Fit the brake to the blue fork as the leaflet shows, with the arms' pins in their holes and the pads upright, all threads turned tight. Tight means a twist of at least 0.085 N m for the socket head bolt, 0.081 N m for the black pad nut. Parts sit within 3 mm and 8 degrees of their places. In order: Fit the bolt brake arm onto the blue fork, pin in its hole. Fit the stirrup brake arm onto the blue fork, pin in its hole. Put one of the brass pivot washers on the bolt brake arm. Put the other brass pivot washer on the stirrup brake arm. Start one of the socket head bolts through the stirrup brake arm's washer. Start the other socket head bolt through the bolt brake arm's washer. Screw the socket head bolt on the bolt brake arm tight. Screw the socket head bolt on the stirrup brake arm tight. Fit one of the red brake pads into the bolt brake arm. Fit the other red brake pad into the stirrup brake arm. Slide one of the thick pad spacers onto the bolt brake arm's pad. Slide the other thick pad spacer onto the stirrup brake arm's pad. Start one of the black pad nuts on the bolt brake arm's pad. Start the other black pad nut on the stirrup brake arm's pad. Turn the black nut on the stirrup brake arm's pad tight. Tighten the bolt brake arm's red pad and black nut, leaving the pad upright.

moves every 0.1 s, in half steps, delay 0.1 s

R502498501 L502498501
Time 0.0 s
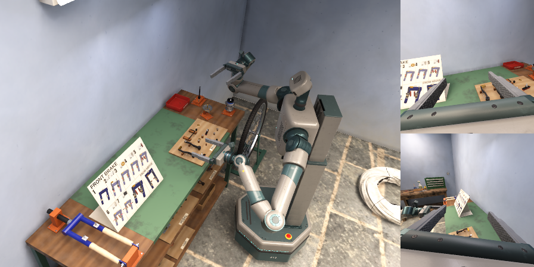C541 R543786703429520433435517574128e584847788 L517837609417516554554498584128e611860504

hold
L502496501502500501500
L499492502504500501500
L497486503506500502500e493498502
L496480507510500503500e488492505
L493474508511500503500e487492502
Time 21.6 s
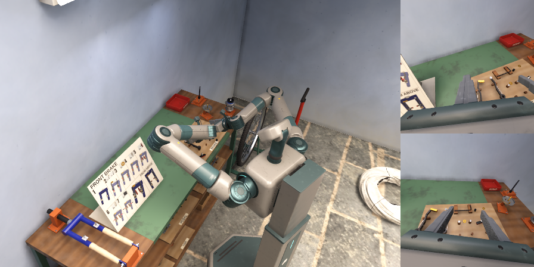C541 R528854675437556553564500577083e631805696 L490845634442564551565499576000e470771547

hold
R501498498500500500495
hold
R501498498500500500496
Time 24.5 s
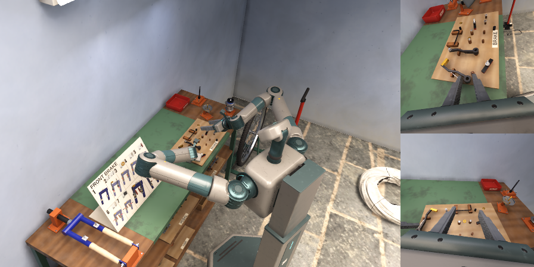C541 R527854675437557553564500577069e632805696 L505886635500576566598513485032e456799532

hold
hold
L500498500500498500495
hold
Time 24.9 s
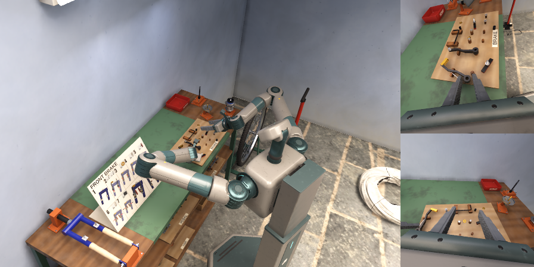C541 R528854675437557553564500577069e632805696 L505886635500575566598513485028e456799532

L502498499500500500495
hold
L502498499499500502495
L501498498
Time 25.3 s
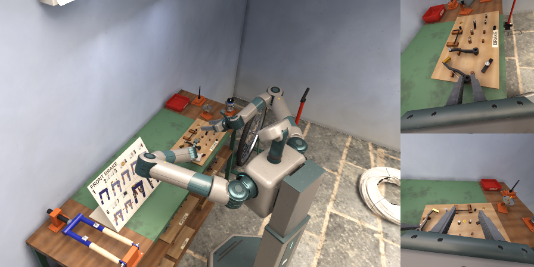C541 R528854675437557553564500577069e632805696 L505886635500576566598513485020e456799532

hold
hold
L501474498500500500495
L501448498e507456492
L495418496502498499500e511436478
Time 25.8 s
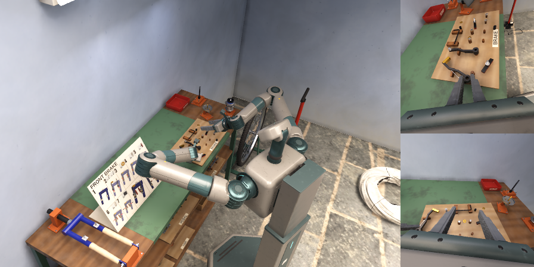C541 R527854675437557553564500577069e632805696 L505885635499576565598514485020e456799532

L485404493504492499500e508432465
L459388490509482497500e507436442
L434376484514474496500e505444420
L417370479516468494500e504454405
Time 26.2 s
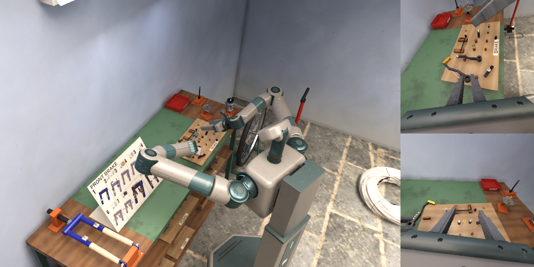C541 R528854675437557553564500577069e632805696 L503870634497574567599513490020e457788526

L409368475518464495500e506460404
L408368474518462495500e510466413
L407366476520462496500e512468418
L407368476520462496500e514472427
